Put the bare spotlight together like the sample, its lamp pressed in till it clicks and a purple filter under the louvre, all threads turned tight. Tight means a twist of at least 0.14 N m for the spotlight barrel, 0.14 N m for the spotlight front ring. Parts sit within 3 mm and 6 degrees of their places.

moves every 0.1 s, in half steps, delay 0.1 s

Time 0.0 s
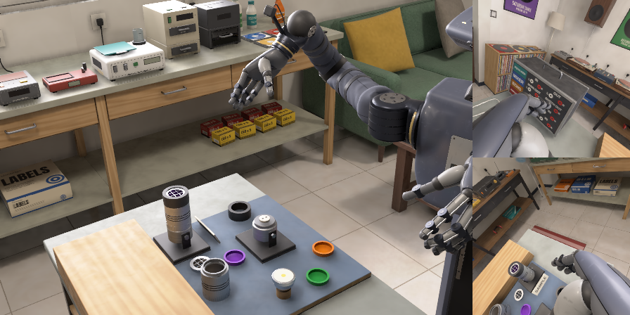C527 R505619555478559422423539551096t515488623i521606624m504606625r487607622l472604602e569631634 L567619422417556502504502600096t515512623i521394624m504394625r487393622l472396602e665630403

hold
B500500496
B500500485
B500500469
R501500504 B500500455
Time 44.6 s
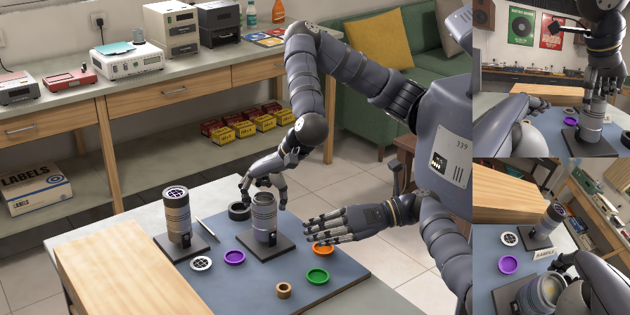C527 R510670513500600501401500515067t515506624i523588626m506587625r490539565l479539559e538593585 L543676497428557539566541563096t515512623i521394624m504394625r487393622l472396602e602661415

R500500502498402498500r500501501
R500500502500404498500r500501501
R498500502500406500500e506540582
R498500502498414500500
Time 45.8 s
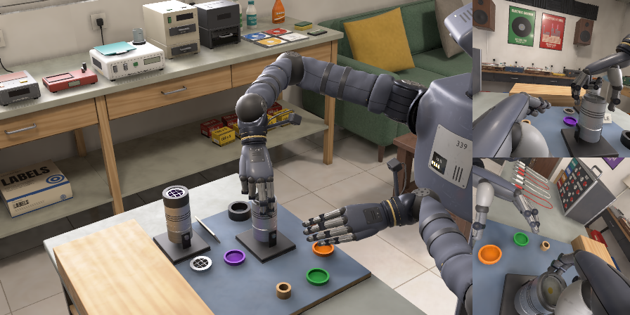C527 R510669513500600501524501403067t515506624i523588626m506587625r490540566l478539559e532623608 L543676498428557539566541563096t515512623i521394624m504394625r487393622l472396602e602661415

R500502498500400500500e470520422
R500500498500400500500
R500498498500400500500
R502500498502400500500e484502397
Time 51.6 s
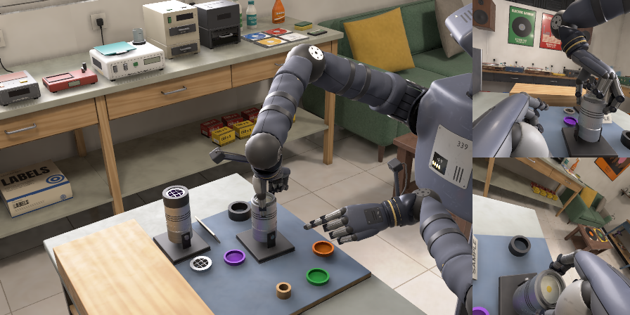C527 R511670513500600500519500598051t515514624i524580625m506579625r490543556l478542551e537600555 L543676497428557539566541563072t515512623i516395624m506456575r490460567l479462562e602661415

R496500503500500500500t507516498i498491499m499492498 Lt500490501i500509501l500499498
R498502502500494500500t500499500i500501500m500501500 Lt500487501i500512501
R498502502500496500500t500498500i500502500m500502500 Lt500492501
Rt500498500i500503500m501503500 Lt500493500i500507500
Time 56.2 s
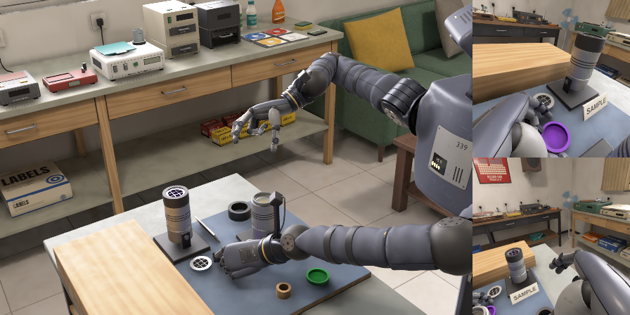C527 R506649552470573438405482526086t515497625i523597626m506597625r490540566l479539559e570635651 L491696497483570569597501524038t515489625i516415625m506456574r490460566l479461560e586639426

hold
Lt499497500i499505501
Lt499489500i499513501
L500502500500500498500t500489500i500512500
Lt500490500i500511500
Lt500499499i501506499
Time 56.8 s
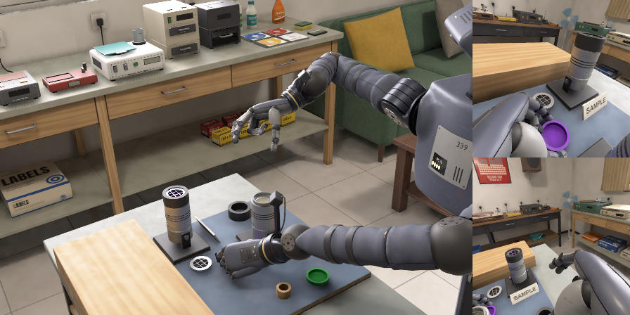C527 R506649552470573438405482526086t515497625i523597626m506597625r490540566l479539559e570635651 L491696497483570569597500524030t515485625i515423626m506456574r490460566l479461560e586638427

L500502500t500492499i501512498m500500497r500499498l500500498
L500498500t501485497i502518496r500500497
L502474502500494500500t501482497i502518496m500500497r500500497l501500497
L502444502500490500500t501480496i502518496m500500497r500500497
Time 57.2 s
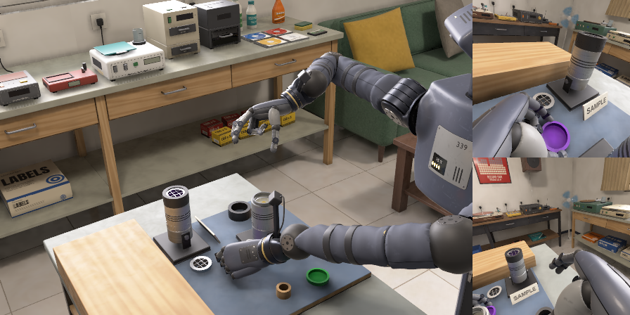C527 R506649552470573438405482526086t515497625i523597626m506597625r490540566l479539559e570635651 L491696497483571569597500525029t516485625i515425625m506456572r490460564l479461558e586638427

L504416501500482500500m500500497r500500497l501499497
L507398503500474500500m500500497r500500497e510464488
L509392505500472500500e506450497
L512392508500472500500t501482497i502519496m500500497r500500497l500500498e505440503
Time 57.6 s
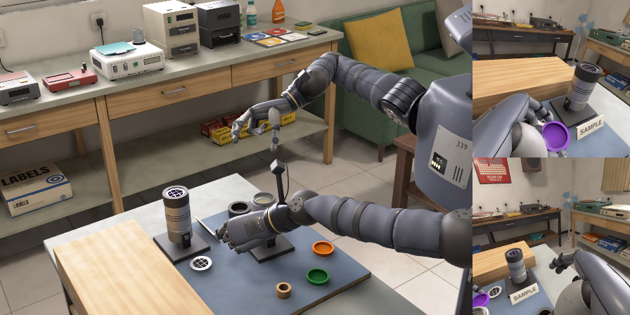C527 R506649552470573438405482526086t515497625i523597626m506597625r490540566l479539559e570635651 L492676497472571565592500540029t516485624i515425625m506456568r490460561l479460555e588633424

L516396513500472500500e504438510
L523398518500474500500e501438516
L537410528500474500500m500500497r500499498l500499498e500440522
L551430540500472500500e497444529
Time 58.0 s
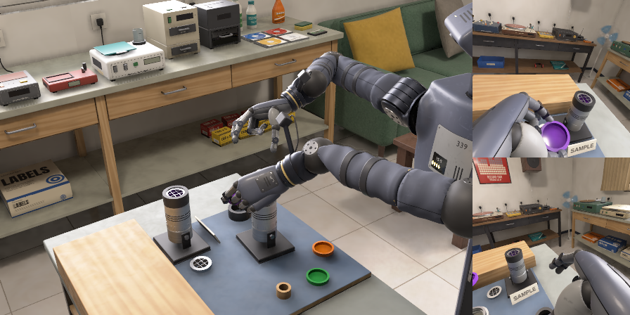C527 R506649552470573438405482526086t515497625i523597626m506597625r490540566l479539559e570635651 L497651501457570557580500560029t516485624i515425625m506456565r490460558l479460553e589616427

L563484548500472498500e486468537
L563536550500472498500m500499499r499499499l500499499e477492541
L547560537500478500500e472512539
L526562522500484500500e475522531
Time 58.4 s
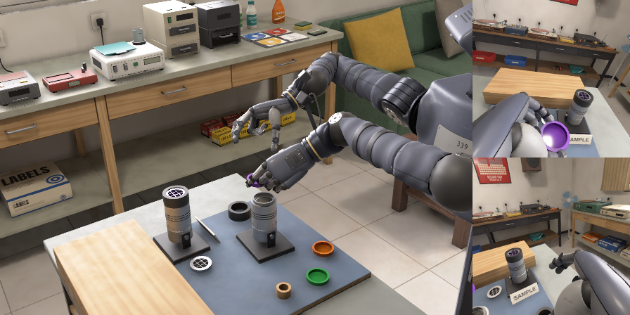C527 R506649553470573438405482526086t515497625i523597626m506597625r490540566l479539559e570635651 L509654511446570547566500575029t516485624i515425625m506455563r490459556l478458551e585613435

L512546510500490498500r500498499e483526517
L505528503e490526504
L502512500
hold
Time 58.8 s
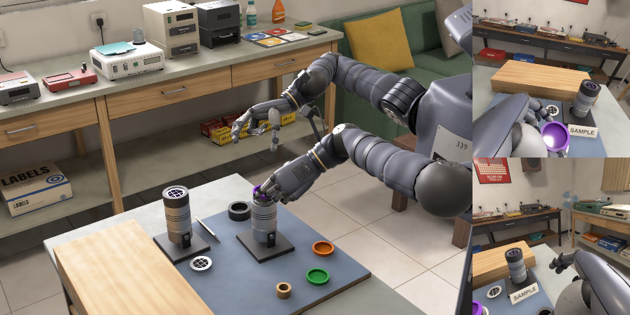C527 R506649552470573438405482526086t515497625i523597626m506597625r490540566l479539559e570635651 L510661512445570544562500578029t516485624i515425625m506455563r490457556l478458551e582618437

hold
hold
L498500502493500493500
L498500502487500486500
L498502502490500488500
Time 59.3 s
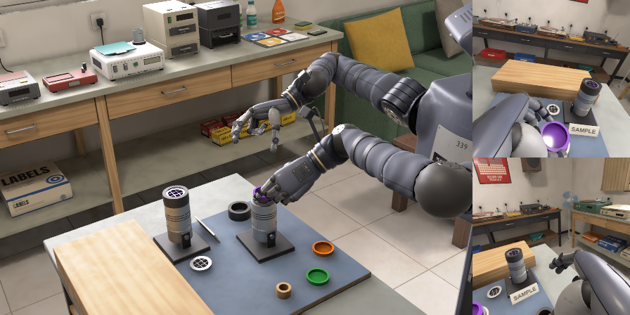C527 R506649552470573438405482526086t515497625i523597626m506597625r490540566l479539559e570635651 L510661512447574542562500578029t516485624i515425625m506455563r490457556l478458551e582616439

L498506500493500493500
L498506500
L498504502500500500500
L500504502505500505500
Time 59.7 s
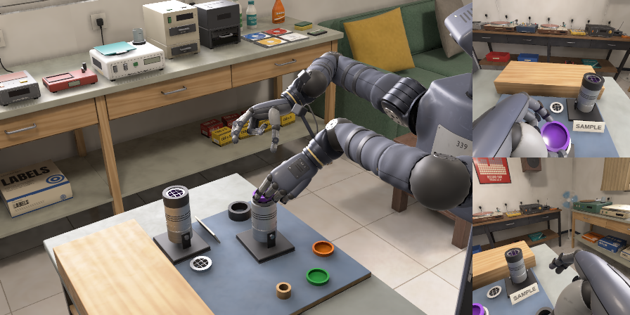C527 R506649552470573438405482526086t515497625i523597626m506597625r490540566l479539559e570635651 L510663512451578538562501578029t516485624i515425625m506455563r490457556l478458551e581616440

L502504500510500510500
L504506497510500512500
L504504497508500509500e502522486
L502502498
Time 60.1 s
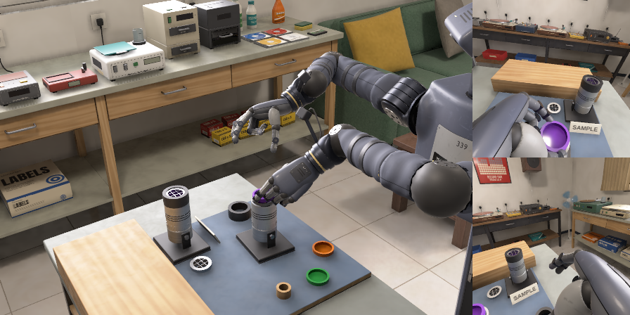C527 R506649552470573438405482526086t515497625i523597626m506597625r490540566l479539559e570635651 L510663512446572543562500578029t516485624i515425625m506455563r490457556l478458551e581620437

L500500500500500502500
hold
hold
L500502498t500486498i502514497
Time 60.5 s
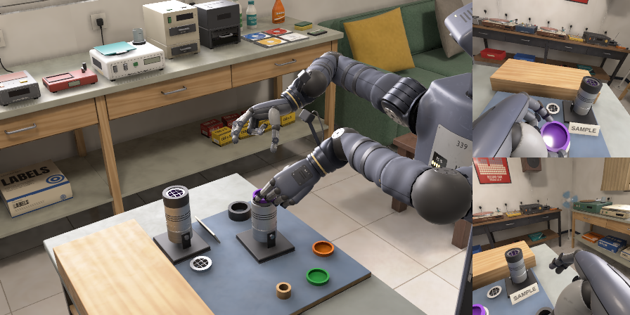C527 R506649552470573438405482526086t515497625i523597626m506597625r490540566l479539559e570635651 L510663512445571543562501578029t516485624i515425625m506455563r490457556l478458551e581621437

Lt500495500i501505500
L500502500t500501500i500499500
Lt500502500i500498500
Lt500503500i500497500
L500496500t500504500i500496500
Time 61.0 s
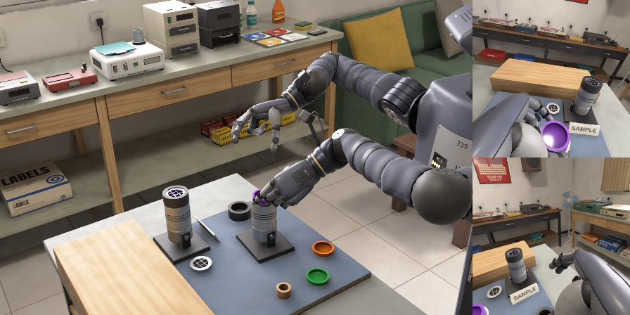C527 R506649552470573438405482526086t515497625i523597626m506597625r490540566l479539559e570635651 L510664512445571543562501578033t516487624i515423626m506455563r490457556l478458551e581621437

L500474500t500511500i500487500m500501505r500502504l500502504
L493450495t500509500m500502507l500501503
L468450479t500506500m500502508r500502507l501502506
L443466463m500500506r500500504e510492486
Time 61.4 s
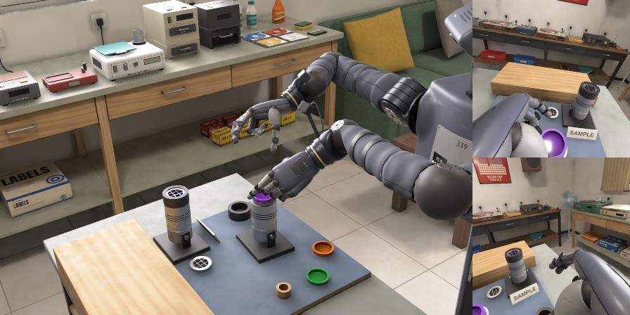C527 R506649552470573438405482526086t515497625i523597626m506597625r490540566l479539559e570635651 L507656510445571543562501578048t516497625i515410626m506457570r490459560l478460554e582618436

L427494452m500499504r500500502l500500503e506506487
L424522450502500502500t499499500r500500502l500500502e500522490
L429542453r500500502l500500502e495534495
L434554457m500500501e492542499
